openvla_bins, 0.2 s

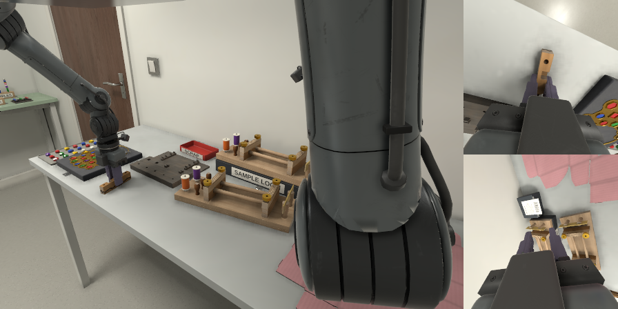R 243 -58 619, 31 59 74, -56 75 -36, 35. L -414 92 941, -1 91 42, -90 -19 40, 17. Base. Camera 503, 1 -91 -42

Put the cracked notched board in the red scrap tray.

128 128 128 128 128 128 94 128 125 127 128 128 128 0 128 128 128
